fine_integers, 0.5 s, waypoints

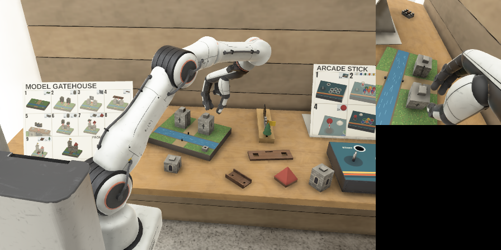R 671 -196 136, -14 9 -99, 57 82 0, 28, tips 22 41 177, 33 91 178, 9 91 178, -14 57 94, -31 55 84. Base. Camera -521 -351 794, 83 18 -53, 21 -98 -1
67108,-19601,13630,-8834,-28501,-691,2849,2153,4104,17659,3338,9064,17807,921,9103,17771,-1382,5678,9353,-3051,5530,8439,0,0,0

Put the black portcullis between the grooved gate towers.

69171,-22978,13907,-14264,-26581,-1230,1913,2202,4805,17508,3286,8627,17705,870,8682,17668,-1384,5726,9198,-3033,5527,8418,-24,48,-1
